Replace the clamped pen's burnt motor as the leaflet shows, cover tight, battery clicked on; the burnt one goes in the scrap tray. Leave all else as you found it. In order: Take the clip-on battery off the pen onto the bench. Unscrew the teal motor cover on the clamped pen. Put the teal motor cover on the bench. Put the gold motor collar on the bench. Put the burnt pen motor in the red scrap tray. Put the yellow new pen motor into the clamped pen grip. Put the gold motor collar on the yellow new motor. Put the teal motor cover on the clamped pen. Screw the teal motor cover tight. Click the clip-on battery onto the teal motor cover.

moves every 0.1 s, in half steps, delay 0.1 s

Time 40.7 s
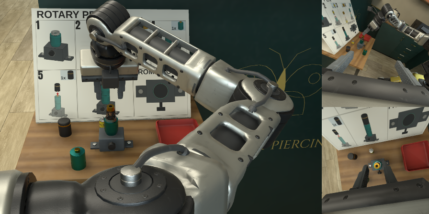C532 R477601418492591542599501516036e538568356 L397568379593534517524481405110e334588310

hold
hold
R500514500501500499500
R500528500
R500532500
R501526499
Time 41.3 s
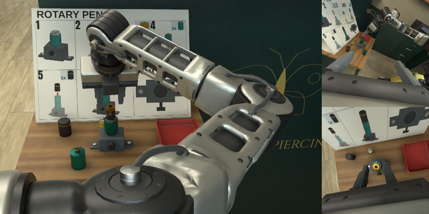C532 R477605419493590542599500516036e538570355 L397568379593534517524481405110e334588310

R500514500
R500504500
hold
R500500500500500500464
hold
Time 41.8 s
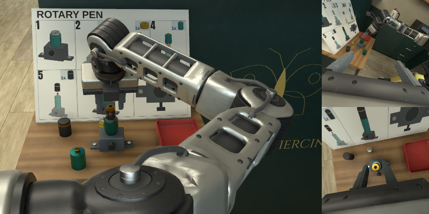C532 R477608419493590542599500516036e539571355 L397568379593534517524481405110e334588310

hold
hold
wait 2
R500484500
R496470498
R471476495500494500500
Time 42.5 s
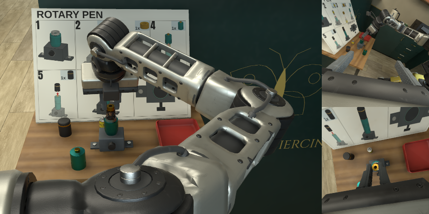C532 R477607419493590542599500516017e539571355 L397568379592534517524481405110e334588310

R444492489500488500500
R427518486500484500500
R423540484500482500500
R431560487500484500500
R444572489500486500500
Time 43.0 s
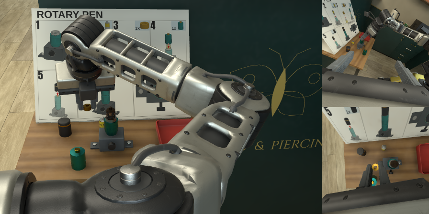C532 R462608416488590541596500528017e530572360 L397568379592534517524481405110e334588310

R461580493500490500500
R475582496501494501500
R487570498
R496554498
R500536500
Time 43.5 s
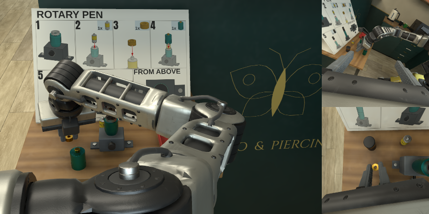C532 R452629414485590540594500535017e525582360 L397568379592534517524481405110e334588310

R501524499
R500510500
R500504500
hold
hold
R501500499500500500519
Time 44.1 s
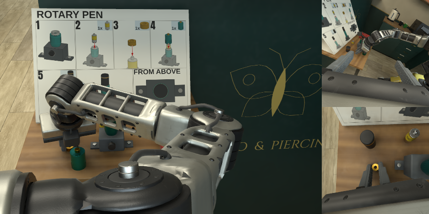C532 R452634414485590541594500535017e524584359 L397568379592534517524481405110e334588310

hold
hold
hold
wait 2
R499484501
R501464501
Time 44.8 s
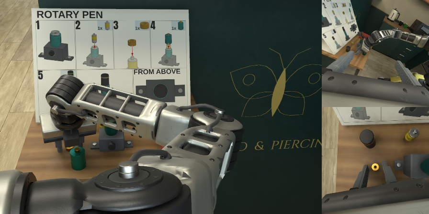C532 R452634413485590541594500535036e525584359 L397568379593534517524481405110e334588310

R504442502
R507424502499502499500e507460510
R517414504499504499500
R531414507500508500500
R551424511499512501500
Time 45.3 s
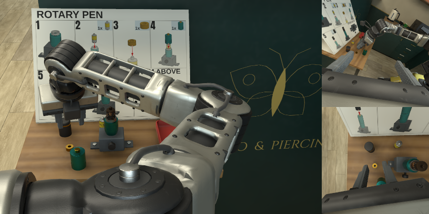C532 R455615414486590541594499533036e526576361 L397568379593534517524481405110e334588310

R567438514500514500503
R583460516500518500500
R586484516500520500500
R560520512500514500500
R527546505500506500500
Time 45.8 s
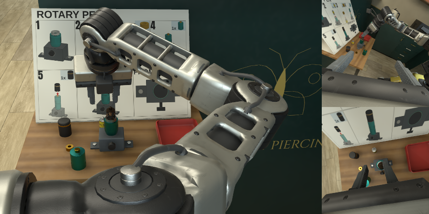C532 R475604418492590543598500518039e537570357 L397568379593534517524481405110e334588310

R508546503
R503532500
R500516500
hold
hold
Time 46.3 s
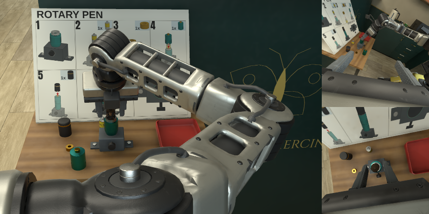C532 R477612419493590543599500517039e539573354 L397568379593534517524481405110e334588310

R500500500500500500461
hold
hold
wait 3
R500484500
R503468500500502500500
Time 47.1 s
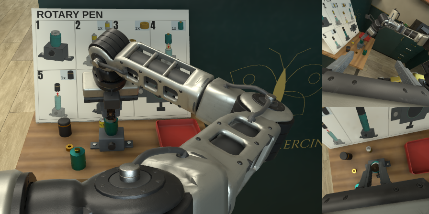C532 R477612419493590543599500517019e539573354 L397568379593534517524481405110e334588310

R520462504500506500500
R545470508500510500500
R570490511500514500500
R588512516500520500500
R596522518500522500500
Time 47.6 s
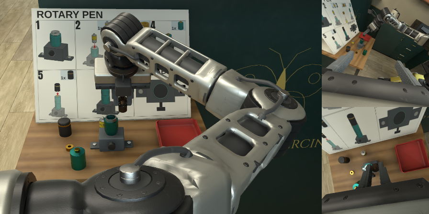C532 R486605420496590543600500509019e543570352 L397568379593534517524481405110e334588310

R597522517500522500500
R593526515500520500500
R590532515500520500500
R574550513500518500500
R555566509501512499500
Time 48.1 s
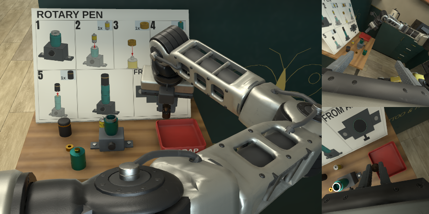C532 R512613425504590543599501489019e552571344 L397568379593534517524481405110e334588310

R529566505500506497500e503506494
R510554502e500506497
R500536500
R499526499
R499512499
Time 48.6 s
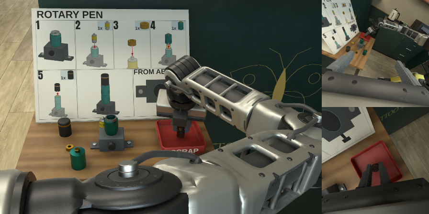C532 R520628427508590542599500483019e553573342 L397568379592534517524481405110e334588310

hold
R500502500
hold
R500502500500500500519
hold
hold
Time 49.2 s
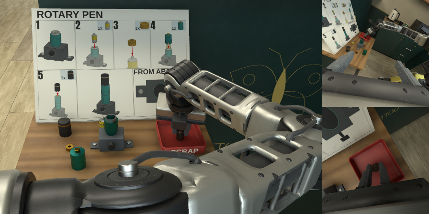C532 R520629426508590543599500483023e553574342 L397568379593534517524481405110e334588310

hold
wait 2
R500482500
R497462500
R481446503496496501500
R461444508493492501500
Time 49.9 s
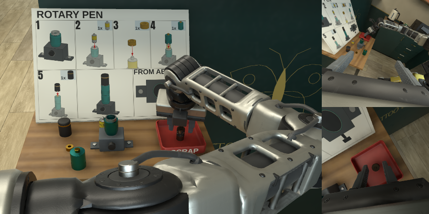C532 R520626426507590543599500483038e553573342 L397568379593534517524481405110e334588310

R433462513489486502500
R409484516484482501500
R399496517482480501500
R399498517482478501503
R399498517483478499500
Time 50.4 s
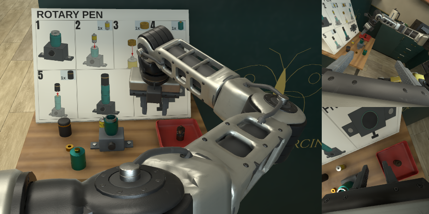C532 R500617430501595532600500497038e540572354 L397568379592534517524481405110e334588310

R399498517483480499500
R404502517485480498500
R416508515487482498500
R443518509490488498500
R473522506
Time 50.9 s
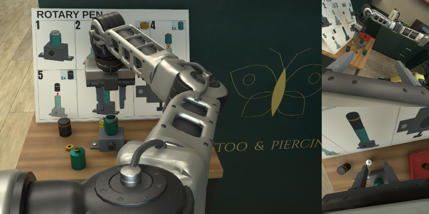C532 R473618434497599516599500517041e514570366 L397568379592534517524481405110e334588310

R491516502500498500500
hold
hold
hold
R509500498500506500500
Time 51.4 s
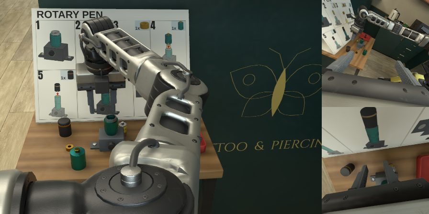C532 R470621435497599514598500520041e509571367 L397568379592534517524481405110e334588310

R517500495501510501500
R530500491501516501500
R537500487503522500500
R540500485503524500500
R539500486503522500500
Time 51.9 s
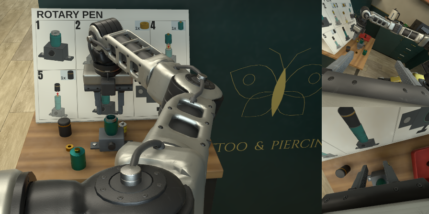C532 R476621433499599516600500507041e516572365 L397568379593534517524481405110e334588310

R529500490503516500500
R519500494500512500500
R510500496
R504500499500502500500
R500500500
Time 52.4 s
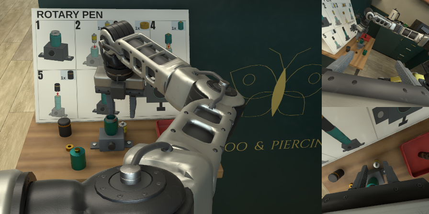C532 R483621430501599517600500493041e523573363 L397568379593534517524481405110e334588310

hold
R500502500
R500512500
R501524499
R501534499
R500538500
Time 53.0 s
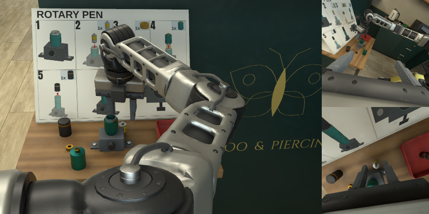C532 R483624430501598517600500493041e523574362 L397568379593534517524481405110e334588310

R499534501
R500522500
R499512499
R500504500
hold
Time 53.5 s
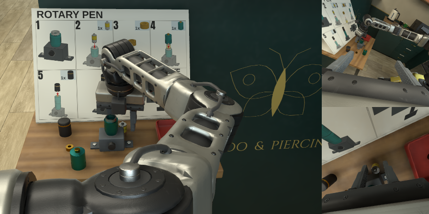C532 R483631430501598517600500493041e523577362 L397568379592534517524481405110e334588310

hold
R500498500500500500460
hold
hold
hold
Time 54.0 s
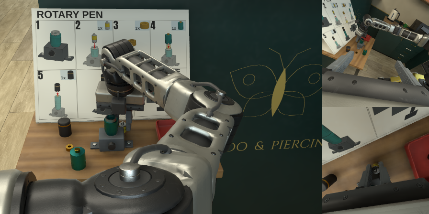C532 R483631430501598517600500493019e523577362 L397568379593534517524481405110e334588310

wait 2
R500484500
R499466499
R499442496500498500500
R496424493500494500500
R489416483500488500500
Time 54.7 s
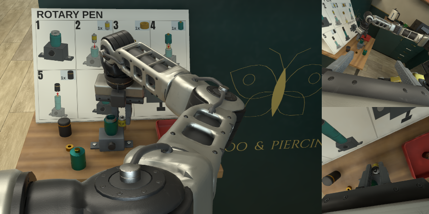C532 R483624430501598517600500494019e524574362 L397568379593534517524481405110e334588310

R483420470500482500500
R479438460500476500500
R479464457499476499500
R483494470497482500500
R491514484499490501500
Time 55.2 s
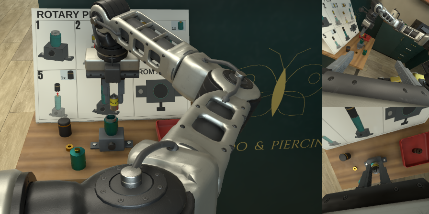C532 R478606421498598518599500512019e528568362 L397568379593534517524481405110e334588310

R496514493
hold
hold
hold
R500506500
R500510500
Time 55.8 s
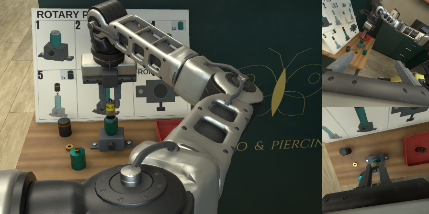C532 R477608419497598517599500516019e529569361 L397568379593534517524481405110e334588310

R500512500
R500510500
R500510500
R500512500
R499512501
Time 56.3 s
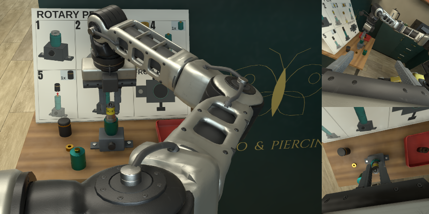C532 R477610419497598517599500516019e529570361 L397568379593534517524481405110e334588310

R500510503
R500510500
hold
hold
R500502500500500500521
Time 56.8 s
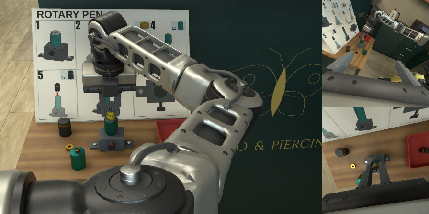C532 R477613419497598517599500516019e529571360 L397568379592534517524481405110e334588310

hold
hold
hold
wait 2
R500482500
R497462500500498500500
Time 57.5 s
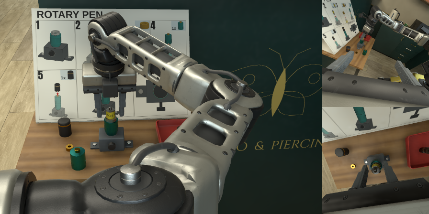C532 R477613419497598517599500516040e529571360 L397568379593534517524481405110e334588310

R480448496506494500500
R461446493513492502497
R437470487520486504500
R420504484524482505500
R420540481522482507500
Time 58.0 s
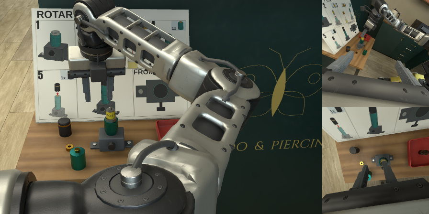C532 R468602418494596526597500523037e527568362 L397568379593534517524481405110e334588310

R431564484521484508500
R454580491514488506500
R473584495508494503500
R487568495504496502500
R496546498
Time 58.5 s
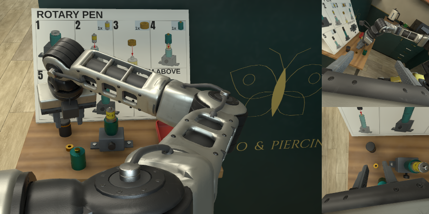C532 R453620414486591540594500535037e525578361 L397568379592534517524481405110e334588310

R500522500
hold
hold
hold
R503518500
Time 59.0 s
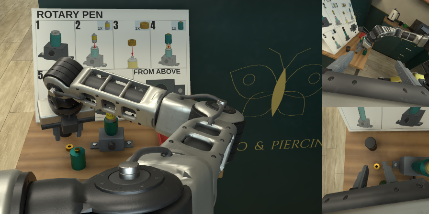C532 R452626414485590540593500536037e524581360 L397568379593534517524481405110e334588310

R501536499
R500540500
R499532501
R500518500
hold
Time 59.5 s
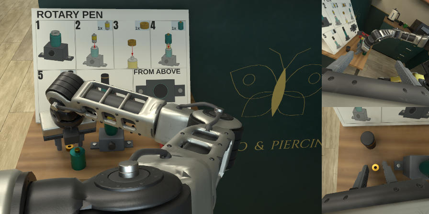C532 R452634414485590540593500536037e524584359 L397568379592534517524481405110e334588310

hold
R500500500500500500463
hold
hold
hold
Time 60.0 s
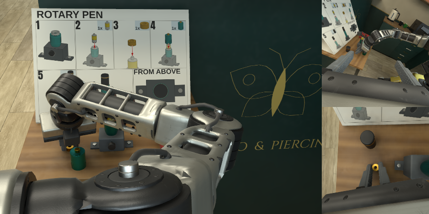C532 R452634414485590540593500536017e524584359 L397568379593534517524481405110e334588310

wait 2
R500484500
R501464499
R506440500500502500500
R511424503500504500500
R524416505500506500500
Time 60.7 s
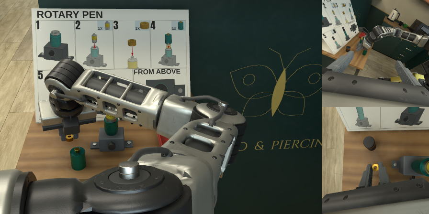C532 R453624414485590540594500535017e525581360 L397568379593534517524481405110e334588310

R538416509500508500500e521456502
R555424512500512500500
R569436513499516499500
R576454514497518500500
R574472516500518500500
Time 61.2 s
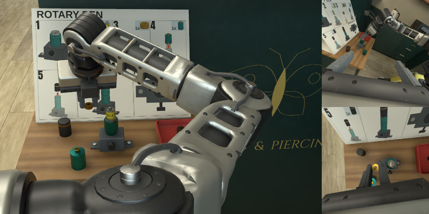C532 R467604417490590542597500524017e532571359 L397568379593534517524481405110e334588310

R552496512500512500500
R528512507500506500500
R511512503
R503506500
hold
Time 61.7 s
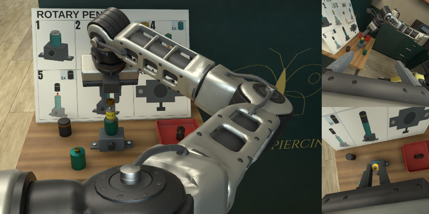C532 R477603419493590542599500516017e538570356 L397568379593534517524481405110e334588310

hold
hold
R500504500
R500508500
R500512500
R500512500
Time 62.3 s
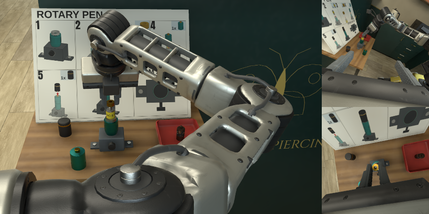C532 R477605419493590542599500517017e538570355 L397568379593534517524481405110e334588310

R500512500
R500512500
R500510500
hold
hold
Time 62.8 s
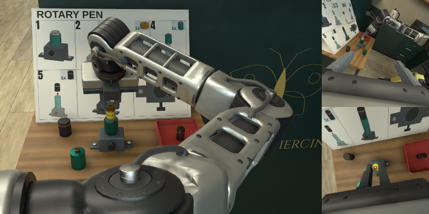C532 R477608419493590542599500516017e538571355 L397568379593534517524481405110e334588310

R500502500500500500519
hold
hold
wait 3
R500482500
R499466499499498499503
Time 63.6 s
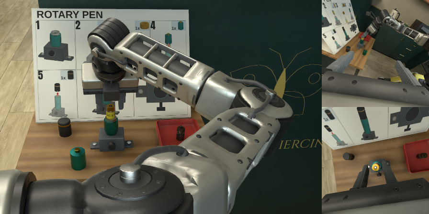C532 R477608419493590542599500516036e538572355 L397568379593534517524481405110e334588310

R486470488493490498500
R478486476486480497503
R474502472482474495500
R472512469480472494503
R473516468480472494500
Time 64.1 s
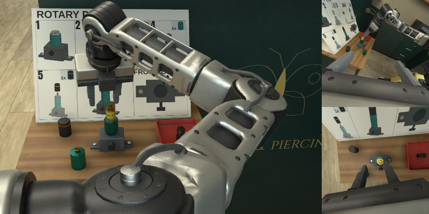C532 R473603415490594533596500529042e536569357 L397568379592534517524481405110e334588310

R474518466480472494500
R474518466481472491500
R474518469482472489505
R474518469484470488500
R477520469484472488500
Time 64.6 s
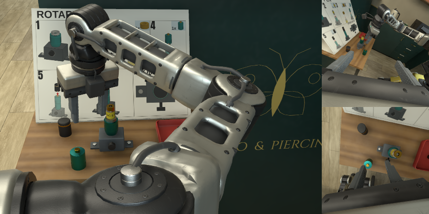C532 R466608406492599512584500554050e529570361 L397568379592534517524481405110e334588310

R480532472485472489500
R484544480489474491500
R491544487495480494500
R496536496499486499503
R500522500
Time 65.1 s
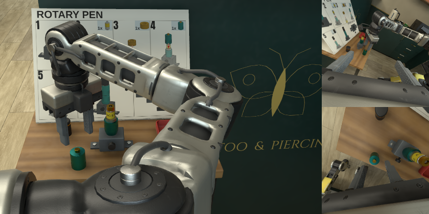C532 R461617399500600500568500573050e522572363 L397568379592534517524481405110e334588310

hold
hold
hold
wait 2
R497514500
R496532498
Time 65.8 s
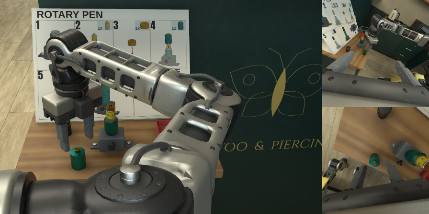C532 R461620399500600500566500575053e522573363 L397568379593534517524481405110e334588310

R497548497
R500554500
R500546500
R500532500
R500514500
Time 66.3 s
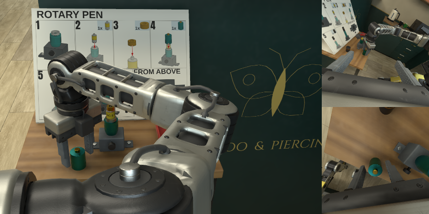C532 R460631399500600500566500575053e522578362 L397568379592534517524481405110e334588310

hold
R500500500
R500500500500500500460
R500500500500500500460
R500500500500500500460
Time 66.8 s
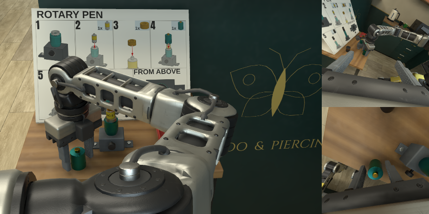C532 R460633399500600500566500575035e522579362 L397568379593534517524481405110e334588310

R500500500500500500490
R500500500500500500490
R500500500500500500490
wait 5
R500482500500494500500
R501462501500486500500
R503438503500478500500
R504424504499472499500
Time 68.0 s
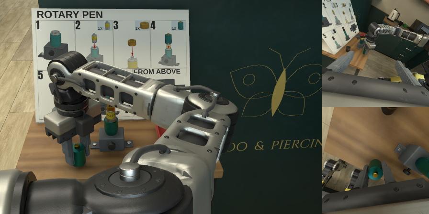C532 R460629399500600500562500578032e522577362 L397568379593534517524481405110e334588310

R508420509499468499500
R514426515500466500500
R519436521500464500500
R523448525500464500500
R527462532500466500500
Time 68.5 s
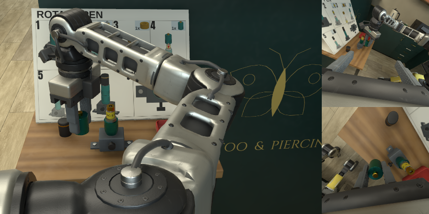C532 R464609402500600500535500594032e522568364 L397568379593534517524481405110e334588310

R532472538500466500500
R535476541500464500500
R537478540501464499500
R534484537501468499500
R530492535500470500500
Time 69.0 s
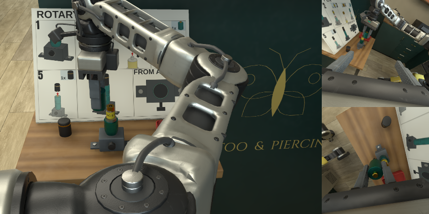C532 R472601413500600500502500600032e523562364 L397568379593534517524481405110e334588310

R520506525500478500500
R511518512501486499500
R504516504
R501504501500498500500
hold
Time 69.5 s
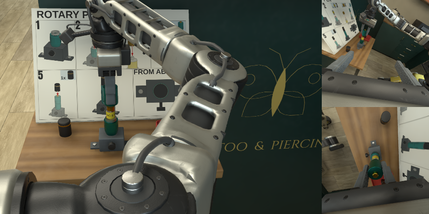C532 R477602418500600500484500599032e522562364 L397568379592534517524481405110e334588310

hold
R499516499
R499532499
R499540499
R500540500
